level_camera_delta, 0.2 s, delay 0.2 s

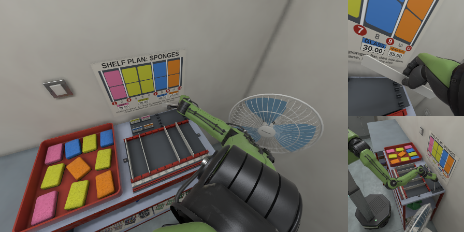R 46 599 671, -8 93 36, 20 -34 92, 0, tips 15 41 124, 23 54 125, 6 56 124, -11 43 56. Base. Head -49 46. Camera 716, 0 72 70, 100 0 0

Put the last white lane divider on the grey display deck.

R534498465492534502500t502513495i499495498m500496499r500500500 B500500500 E500500
